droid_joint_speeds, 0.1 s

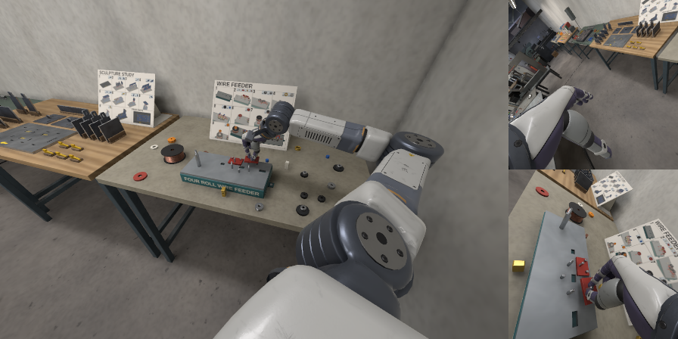R joints 111 104 -106 115 69 -59 25, 442 -530 100, 5 -5 -100, 98 -18 5, 0, tips 15 37 124, 16 55 125, 7 45 63, -10 43 56, -22 42 51. L joints 154 39 -110 52 108 -100 11, 515 366 574, 0 0 -100, -100 0 0, 96, tips 15 12 123, 21 -106 124, 4 -106 125, -13 -107 122, -28 -104 102. Torso joints 637. Base. Head -55 40. Camera 100 -70 509, 45 -63 -64, -81 -58 0

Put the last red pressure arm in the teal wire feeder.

[-0.07, 0.00, -0.05, 0.19, -0.46, -0.07, 0.63, 1.00, 0.016, 0.008, -0.001, 0.000, 0.000, 0.000, 0.000, 0.000, 0.000, 0.000, 0.000, 0.000, 0.000, 0.000, 0.000, 0.00, 0.00, 0.00, 0.00, 0.00, 0.00, 0.00, 0.00, 0.000, 0.000, 0.000, 0.000, 0.000, 0.000, 0.000, 0.000, 0.000, 0.000, 0.000, 0.000, 0.000, 0.000, 0.000, 0.000, 0.000, 0.000, 0.00, 0.00, 0.00]
